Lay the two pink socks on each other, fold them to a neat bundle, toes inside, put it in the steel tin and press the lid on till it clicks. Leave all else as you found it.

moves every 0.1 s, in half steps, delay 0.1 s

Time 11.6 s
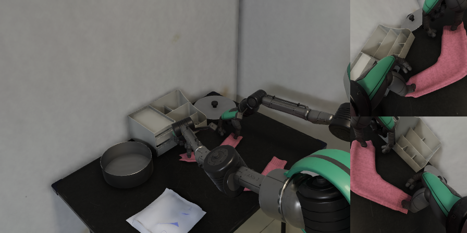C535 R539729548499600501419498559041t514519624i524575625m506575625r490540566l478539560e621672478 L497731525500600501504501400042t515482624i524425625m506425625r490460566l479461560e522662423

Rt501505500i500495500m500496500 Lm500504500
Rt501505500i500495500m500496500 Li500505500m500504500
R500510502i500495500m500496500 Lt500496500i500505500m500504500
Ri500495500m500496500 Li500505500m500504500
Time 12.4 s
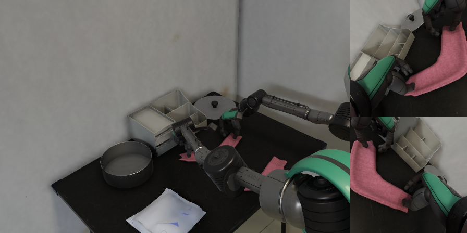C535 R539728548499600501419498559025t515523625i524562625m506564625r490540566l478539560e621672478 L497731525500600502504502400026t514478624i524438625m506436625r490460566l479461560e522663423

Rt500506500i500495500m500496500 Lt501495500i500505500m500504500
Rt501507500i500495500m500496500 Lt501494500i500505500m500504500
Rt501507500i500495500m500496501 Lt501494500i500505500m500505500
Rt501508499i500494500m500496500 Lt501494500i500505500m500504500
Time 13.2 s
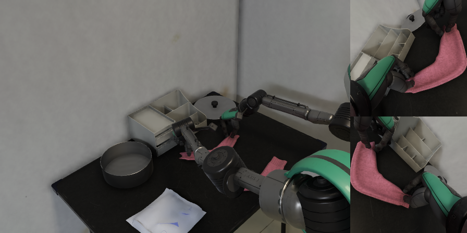C535 R539728548499600501419498559001t514535624i524549625m506553625r490540566l478539560e621672477 L497730525500600502504502400005t515469625i524450625m507447625r490460566l479461560e522663423

Rt501505500m500496500 Lt500493499m500505500
R502508502t501500500m500495500 L498506500t501492499m500505500
R504494498t501509497i498497499m500497498 L500492498t501493500
R506478494t503523491i496490496m499491494r500500497l501500498 L504476494t501497500m500501500e463494472
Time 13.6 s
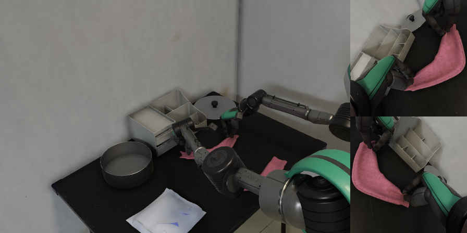C535 R539728548499600501419498559000t515536625i524548625m506549626r490540566l478539560e622673478 L498730524500600502504502400000t514464625i524452625m507451626r490460566l479461560e520663421

R508462492t504535483i494484492m498486490 L505462488t502484495i497508497m499508496r500500498l500500499
R507454488t505537481i494482491m498484490r500500497l501500497 L507454484t504470486i494514493m497516491r500500497l501500497
R507458490r500500497l501500497 L507458486t505461478i492518490m496520487
R506466492r500500497 L506466492t505462479i492517491r500500497l501499497
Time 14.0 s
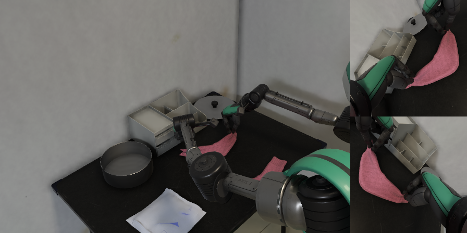C535 R541720545499600501419498559000t515539624i524548625m507549625r490540563l479539557e627676478 L499722522500600502504502400000t515461624i525454624m507452626r490460564l479461557e512661415

R504482496t505536481r500500497l500500498 L504482494i492516492r500500497l501500498
R502494498m497483490r500500497l500500498 Lr500500497l500500498
Rl500500498 Lm497518488r500500497l500500498
Ri493481490r500501497l500501498 L500500500t506465481l500500498
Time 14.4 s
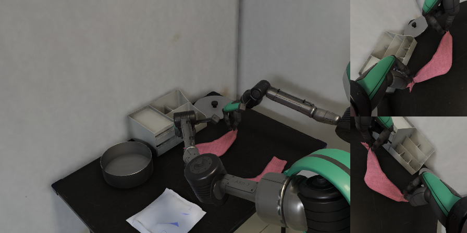C535 R541718545499600501419498559000t515539624i524548625m507549625r490540560l479540554e628676478 L499719521500600502504502400000t514459624i524453624m507452626r490460561l479460555e510660413

Rl500501498 Lr500499497l500499498
Ll500499498
Rt505537480r499501499l500501499 Lr500499498l500499498
Rl500501499 Lr500499498
R509488488r500501499 L509488488l500499499
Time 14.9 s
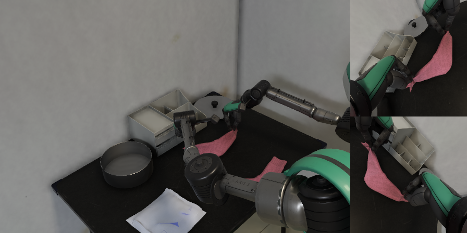C535 R541718545499600501419498559000t515539624i525547625m507549625r490541557l478541552e628676478 L499719521500600502504502400000t514459623i524453625m506452626r490459558l478459552e510660414

R525470471r500501499e544528502 L524472467r499499499l500499499
R538458456500502500500e565528509 L535460450r499498499
R543454448r500501499e566524507 L541456444t506466481
R543452446500500500500e560520501 L543454442
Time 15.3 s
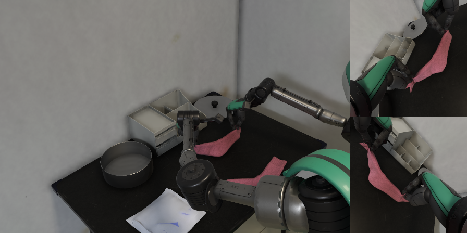C535 R545713539499600501419498559000t515539624i525547625m507549625r490542556l478542551e635681479 L503715516500600502504502400000t514459623i524453625m506452626r490458556l478458551e504660406

R543456444 L543456442
R543456444 L543458442
R545458444 L545460442
R547466441498506500500 L547466440498496498500e480484455
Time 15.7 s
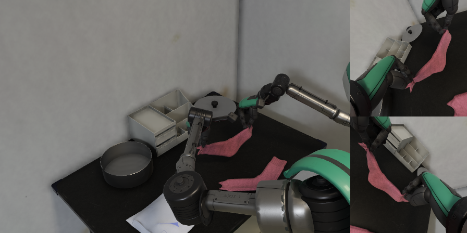C535 R554704527498600502419498559000t515539624i525547625m507549625r490543556l478542551e647685478 L512705504500600503504503400000t514459623i524453625m506452626r490457556l478458551e497657394

R547476440496512502500 L547476438498492496500e482486457
R549486437494516504500 L549486437500486494500e486494457
R549496437494518504500 L549498437500482492500e490502458
R547500438494520504500 L549500439500482492500
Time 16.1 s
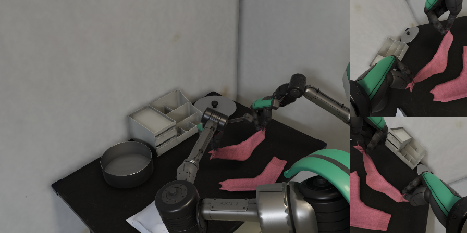C535 R564699513496600500423497564000t515539624i525547625m507549625r490543556l478542551e656690475 L522700490502600503510503401000t514459623i524453625m506453626r490457556l478458551e493655385

R547504438492522502500 L549504437500482492500
R547504436492522502500 L549506439502480492500
R547504436494522504500 L549506439502480492500
R547504436494520504500 L549506439500482492500
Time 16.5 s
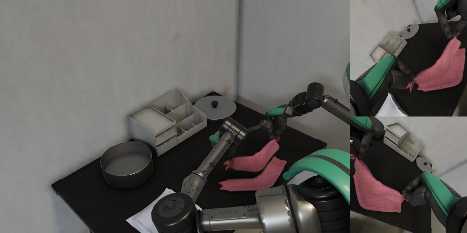C535 R573699500493600496434498575000t515539624i525547625m507549625r490543556l478542551e665695468 L533701477507600505524503403000t514459623i524453625m506453626r490457556l478458551e492656377

R549506437494520504500m497483489 L549506437500482492500
R545508440494522504500 L549506439500482492500
R541508444494520502500 L543508446500482492500e501504486
R526514465494508496500 L528514468494492496500
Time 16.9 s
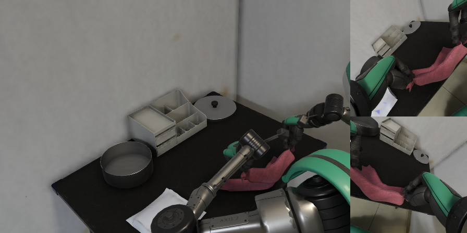C535 R582700486487599494446498584000t515539624i525548625m507549625r490543556l478542551e674699459 L543702465512599507537502407000t514459623i525453625m506453626r490457556l478458551e492658371

R508524492491494488500 L510522495486506501500
R491532514489484485500 L495530518482516501500
R481534529487482485500 L486532531480518497500
R480534535485482485500 L482534537478518495500
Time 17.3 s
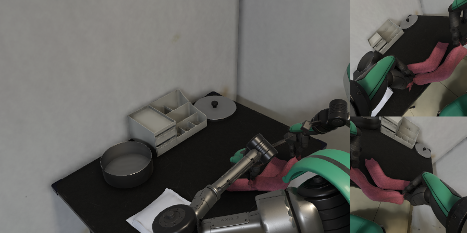C535 R585705483493599489445506583000t515539624i525548625m507549625r490543556l478542551e675699458 L546707462513599499536495407000t514459623i525453625m506453626r490457556l478458551e493659373

R478534537483482485500 L480534541480518495500
R478536539483482487500 L480536541480518495500
R478536539483482487500 L478534541480518495500
R480534537481484489500 L478534539480516493500
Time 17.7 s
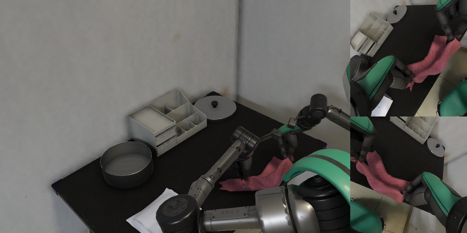C535 R581712490507597477436522574000t515540624i525548625m507549625r490543556l478542551e668697464 L542714469515597482523478405000t514458623i525453625m506452626r490457556l478458551e494661382

R482532537482486491500 L478532537482514491500
R484530535484488493500 L480530533486512491500
R486528533488490495500 L480528531489510491500
R488528531490492499500 L479526527492508492500
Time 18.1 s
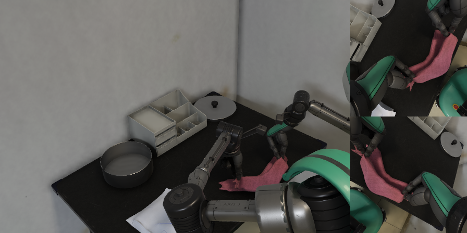C535 R578719498517592466431536563000t515540624i525548625m507549625r490543556l478542551e660695469 L538721477518593466511464407000t514458623i525453625m506452626r490457556l478458551e498663392

R489526529492494500500 L481524525494506494500
R495516520494498500500 L487516519e509498518
R498506508498500500500
hold
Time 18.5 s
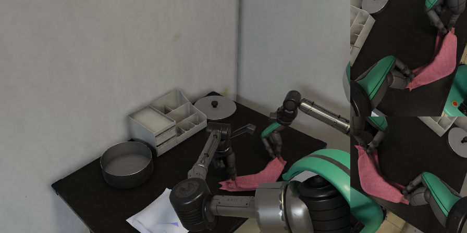C535 R576724504520590461429541557000t515540624i525548625m507549625r490543556l478542551e656693471 L534726482520590461505459409000t514458623i525453625m506452626r490457556l478458551e501664397

R500500498
hold
Lm497519487
hold
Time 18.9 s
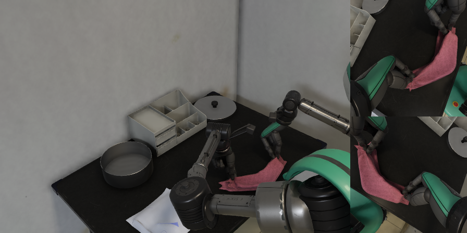C535 R576724504520590461429541557000t515540624i525548625m507549625r490543556l478542551e656693471 L534726482520590461505459409000t514458623i524453625m506452626r490457556l478458551e501663397

hold
hold
hold
hold
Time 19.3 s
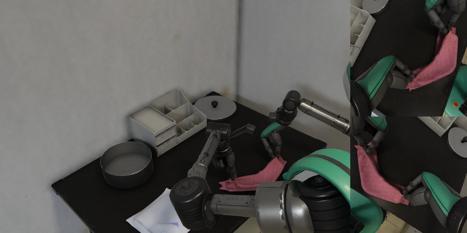C535 R576724504520590461429541557000t515540624i525548625m507549625r490543556l478542551e656693471 L534726482520590461505459409000t515458623i524453625m507452626r490457556l478458551e501663397

R500498500t504533482i493484492m498485490r499500500 L500498500t505469483i494515492m497517488
R500496500t502515493i499501500m499500497r500499503l501499502 L500496500t502488494i498500499m499501495r500500503l500501501
R500494500t500488500i501519501m500520500r500498508l501498506 L500494500t500514501i502479502m500479499r501503505l501502505
Rt500473501i500530501m500525501r500499506l500498505 Lt500530502i501469501m500473500r500501507
R500496500t500468501i500530499m500530500r500499504l500499503 L500496500t500534502i501470500m500477500r500501504
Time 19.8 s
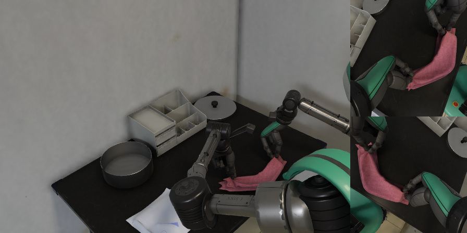C535 R576723504520590461429541557017t515532624i525563626m506565625r490541562l479540556e655693471 L534725482520590461505460409017t515468624i525437626m507435625r490459561l479460555e501663397

R500494500t500480501i498518499m500517501r500500502l500500502 L500496500t500520500i499482499m500484500r500500502l500500502
Rt500494500i498506499m500507500r500500502 L500494500t500506500m500493500r500500502l500500502
R500494498502498500500i499500500r500500502 L500492498502500500500i499499500
R496486496510496505500r500500502l500500502 L496482492514502507500r500500502l500500502
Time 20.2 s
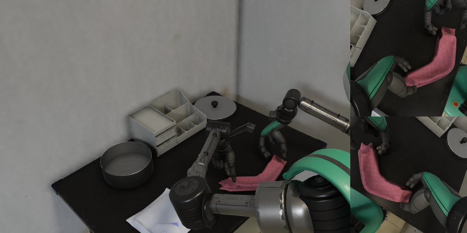C535 R576723504520590461429541557054t515512624i524581625m506581625r490541564l478539558e655693471 L534725482520590461505460409053t515488624i524419625m507420625r490459563l478460557e501663397

R492476492521494513500 L489470487529502515500r500500502
R487462487535492520500 L483458481543504522500
R481454483545488526500 L479450475549506525500r500501501
R469458478541482526500l501500500 L464446468541506520500l501501501
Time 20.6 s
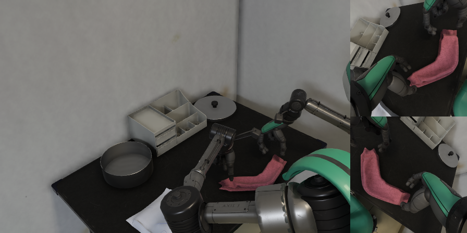C535 R573717503511597480422521559052t515513624i524580625m506581625r490541565l478539559e659694470 L531718480508598484507483402052t515487625i524420625m507420625r490459565l478460559e496661388

R455468472533478520500 L448448463527504511500
R438482467517474511500 L432450459512502505500
R424492464504470504500 L422452454
R420498462500468498500 L415450452498502500500
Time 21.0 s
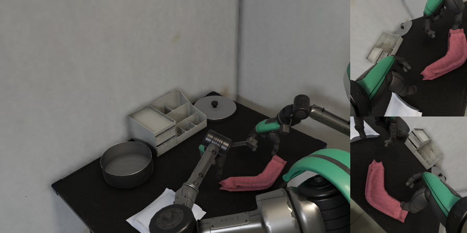C535 R562712498501600500412501547052t515513624i524580625m506581625r490541566l479539559e661695468 L519707473500600501505501400052t515487625i524420625m507420625r490460566l479461559e491655370

R420500460500468498500 L415450450
R420500460498468498500 L417450450500502498500
R420500460498468500500 L422450454500502498500
R420498460498468500500e437468519 L436460463
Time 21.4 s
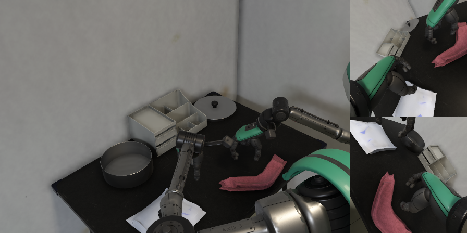C535 R545712490503600500403503525052t515513624i524580625m506581625r490541566l479539559e646693470 L501697462500600501503501400052t515487625i524420625m507420625r490460566l479461559e491647355

R424498462500470500500e441462521 L457474474
R438498471500476500500 L479488487
R455498476500482500500 L494494496
R477500487498490500500
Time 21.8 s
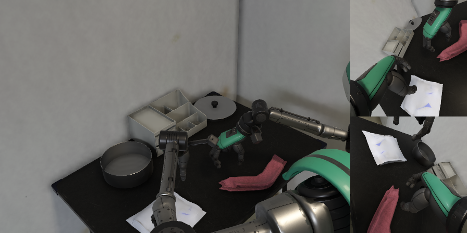C535 R530712483504600500400504506052t515513624i524580625m506581625r490541566l479539559e633686473 L493692458500600500503500400052t515487625i524420625m507420625r490460566l479461559e491643349

hold
hold
hold
R500498500
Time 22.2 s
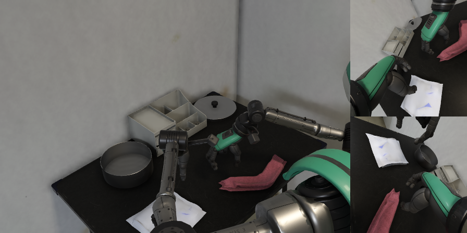C535 R529712482504600500400504503052t515513624i524580625m506581625r490541566l479539559e630685472 L493692458500600500503500400052t515487625i524420625m507420625r490460566l479461559e491643349

L500500500
hold
R500498500
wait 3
R502524492
R503550484
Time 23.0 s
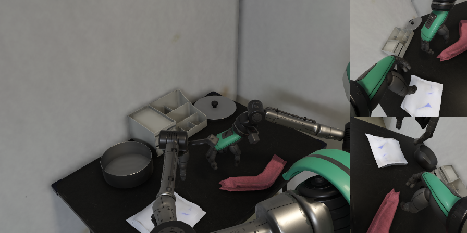C535 R528712482504600500400504503052t515513624i524580625m506581625r490541566l479539559e630685472 L493692458500600500503500400052t515487625i524420625m507420625r490460566l479461559e491643349

R503562482
R503554484502500500500
R501542490
R502534496
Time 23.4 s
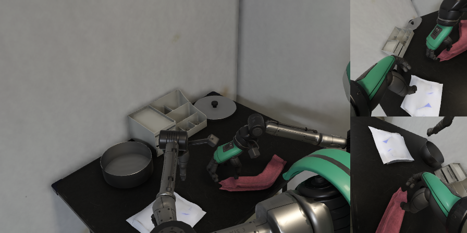C535 R529724478505600500400505503052t515513624i524580625m506581625r490541566l479539559e633690469 L493692458500600500503500400052t515487625i524420625m507420625r490460566l479461559e491643349

R500530498
R502526498
R500514500
hold
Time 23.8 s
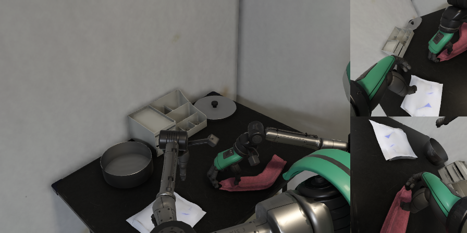C535 R529730478504600500400504503052t515513624i524580625m506581625r490541566l479539559e633691468 L493692458500600500503500400052t515487625i524420625m507420625r490460566l479461559e491643349

R500500500
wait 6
R502504500
R502508500
hold
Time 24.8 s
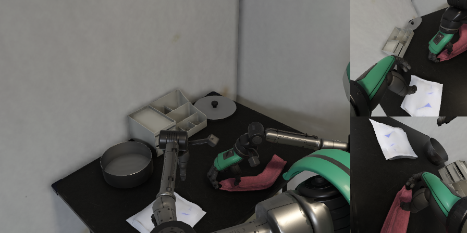C535 R529730478504600500400504503052t515513624i524580625m506581625r490541566l479539559e633691467 L493692458500600500503500400052t515487625i524420625m507420625r490460566l479461559e491643349

hold
R504508500t500505500i500495500m500495500
R506508500
R510508499
R510508499t500504500i500495500m500496500
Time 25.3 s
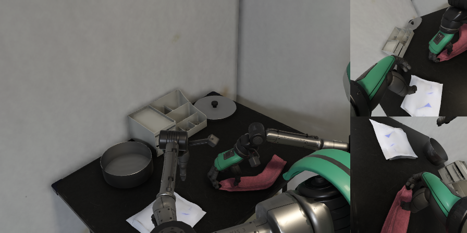C535 R529730478503600500400503503047t515516625i524579626m506576625r490541566l479539559e634691467 L493692458500600500503500400052t515487625i524420625m507420625r490460566l479461559e491643349

R510508501t500504500i500495500m500496500
R510508501t500504500i500495500m500496500
R510508499t500504500i500494500m500496500
R510508499t500504500i500494500m500496500
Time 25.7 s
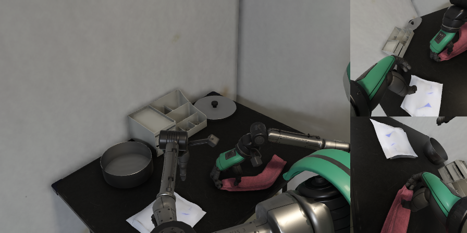C535 R530730478504600500400504503039t515520624i524576626m506572625r490541566l479539559e635692467 L493692458500600500503500400052t515487625i524420625m507420625r490460566l479461559e491643349

R510508499t500504500i500494500m500496500
R510508501t500504500i499494499m500496500
R510508501t500503500i499493499m500496500
R510508501t500503500m500496500
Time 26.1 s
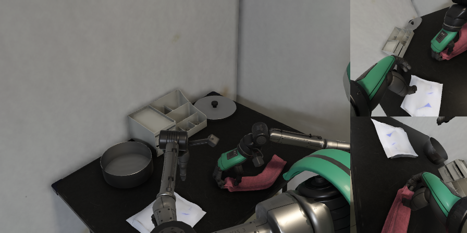C535 R532730478504600500400504503029t515526624i524571626m506568625r490541566l479539559e636692468 L493692458500600500503500400052t515487625i524420625m507420625r490460566l479461559e491643349

R510508499t499502500i500496500m500496500
R508508500t499502500i500497500m500496500
R508508500t499501501i500497501m500496501
R510506499t499501501i500496500m500496500
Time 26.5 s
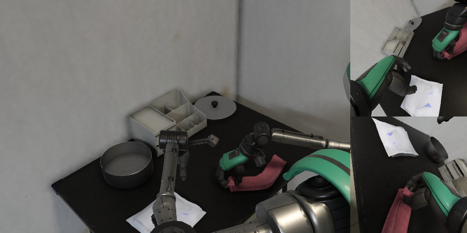C535 R533730478504600500400504503017t516531623i523564625m506563625r490541566l479539559e638692468 L493692458500600500503500400052t515487625i524420625m507420625r490460566l479461559e491643349

R510508499t499501501i500496500m500495500
R510508501t499502501i500494500m500494500
Rt499501501
Rt499501501i500495500m500495500
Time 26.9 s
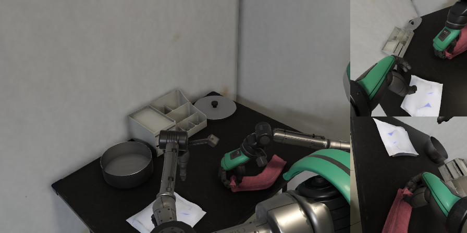C535 R535730478504600500400504503006t516537624i524559626m506556626r490541566l479539559e639693468 L493692458500600500503500400052t515487625i524420625m507420625r490460566l479461559e491643349

R504508500t499502501i500494500m500494500
Rt499503500i500494499m500494499
Rt499504500i500493499m500493499
R504506500500500500500t499501500i500493499m500495499
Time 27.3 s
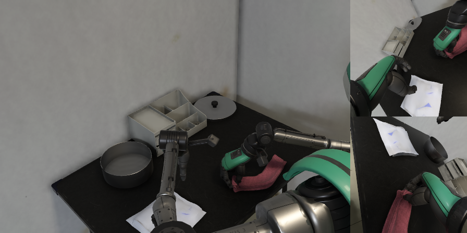C535 R535730478504600500400504503001t516538625i524555626m506554627r490541566l479539559e639693468 L493692458500600500503500400052t515487625i524420625m507420625r490460566l479461559e491643349

R508490502498498508500i499493499m500497499
R512472503499496516500t500510497m500493496
R516456503499494524500t502525490i496489495m499487492r500500498l500500498
R524450505497494528500t504538482i494483492m498481489r500500497
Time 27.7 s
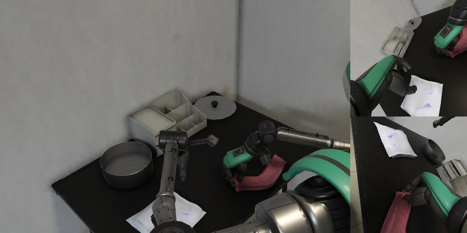C535 R536727478499600500400499502000t516536626i525551626m507551627r490541566l479539559e643694468 L493692458500600500503500400052t515487625i524420625m507420625r490460566l479461559e491643349

R536454506498494534500t504542478i494481490m496480487l501500497
R549462510498492538500t504542478r500500497
R559476509498492540500m497480487r500500497l501501498
R565490511496490540500l500500498
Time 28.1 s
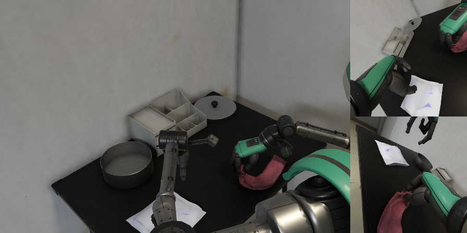C535 R544717479472596498404471496000t515539625i524552626m506551626r490541562l479539556e663696467 L493692458500600500503500400052t515487625i524420625m507420625r490460566l479461559e491643349

R565508509496490538500r500500497l500500498
R559520509498492536500l500500498
R548528508498494532500r500501497l500501498
R538532506497494528500l500501498
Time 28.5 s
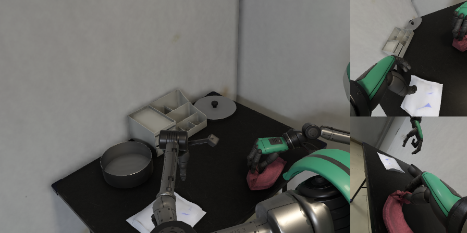C535 R555718480447585494416447491000t515539625i524552626m506551626r490540559l479540553e681695462 L493692458500600500503500400052t515487625i524420625m507420625r490460566l479461559e491643349

R522522505499496516500l500501498
R508508502500500506500r499501498
Rl500501499
Rr499501499
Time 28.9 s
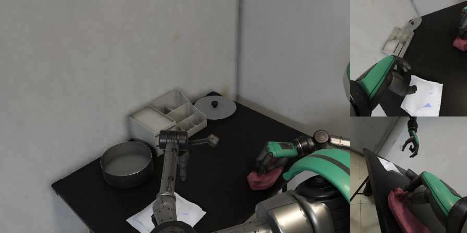C535 R559721481439579492422438490000t515539625i524552626m506551626r490542557l478541551e684695458 L493692458500600500503500400052t515487625i524420625m507420625r490460566l479461559e491643349

Rr500501499
Rt505539479i494480490r500501500
Rt503527487i497489495m499489492r500500501l500499501
R502498500t500500497i500510500m500511498r500499504l501497503
R504498500t499477500i500526500m500525499r500498508l501498507
R504496500t498471500i499523499r500499505l501499505
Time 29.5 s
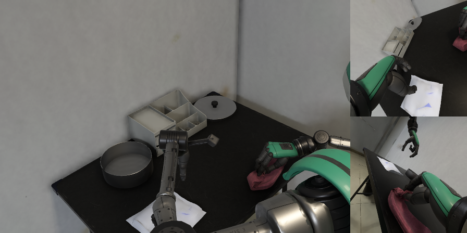C535 R559721481439579492422439490000t517540624i525554626m509554625r490542557l478541552e684695458 L493692458500600500503500400052t515487625i524420625m507420625r490460566l479461559e491643349

R506496502t499474501i499520499m498521500l500500503
R508494502500500498500t500489500i499508499m499509500r500500502l500500502 L502500502500502500500
R516490503501500490500t500498500m499504500 L521504511500506500500
R526484505503500482500r500500502 L543510524500508500500e495508524
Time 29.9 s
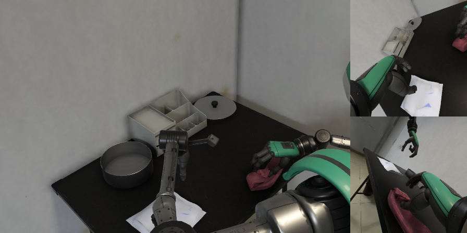C535 R561720481440580492421440490053t515512624i524580625m506580625r490541564l478539558e686694460 L494692458500600500502500400052t515487625i524420625m507420625r490460566l479461559e491644350

R530472504503504472500r500500502l501500501 L566518539500512500500e492512544
R528462505502508462500 L583520550498518502500
R522452507502516452500r500499501 L591522553498520502500
R517444515501524446500 L591522553500518500500
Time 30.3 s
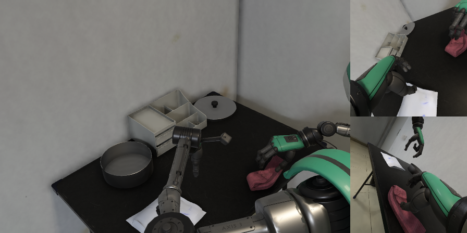C535 R567716482456590495411456491052t515513624i524580625m506580625r490541566l479539559e689688466 L506695465500600499493499400052t515487625i524420625m507420625r490460566l479461559e490646358

R510446542500530456500 L591524551500518500500
R504456574499530474500 L591522551500520500500
R501466596497530486500 L591522553498520500500e512522581
R497472606497528490500 L593522555498518500500
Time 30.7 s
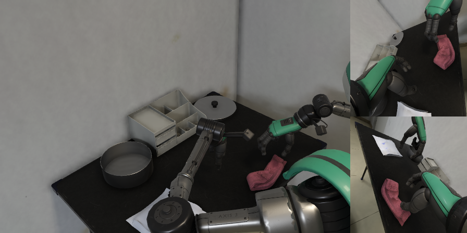C535 R570706491484599501402484509052t515513624i524580625m506580625r490540566l479539559e682684475 L525700476499600499480499402052t515487625i524420625m507420625r490460566l479461559e491653374

R496474608498528492500 L593522553500518500500
R496474608498528494500 L591522551500520500500
R495474606498528494500 L591522551500520500500
R496474608498528492500 L591522553500518500500e542514580
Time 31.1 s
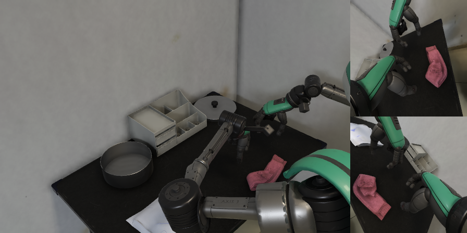C535 R570699516491600501406491532052t515513624i524580625m506580625r490540566l479539559e671679482 L547706489499600497464497407052t515487625i524420625m507420625r490460566l479461559e498659396

R496474608500528492500 L591524553500518500500
R494474608500526494500 L591522553500518500500
R493476604500526494500 L589522549500518500500
R495478600500526492500 L580518546500518500500
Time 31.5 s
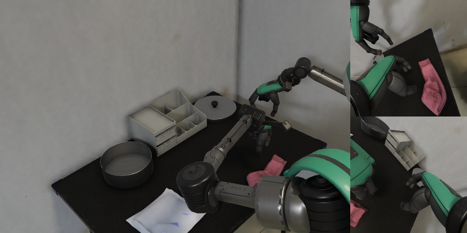C535 R569694540496600500414497550052t515513624i524580625m506580625r490540566l479539559e659672488 L566711500498600496452496412052t515487625i524420625m507420625r490460566l479461559e510662412

R496482578500520494500 L562514535500514500500
R497488554502514496500 L539508522502508500500
R497494528502508498500 L518504509
L504500502
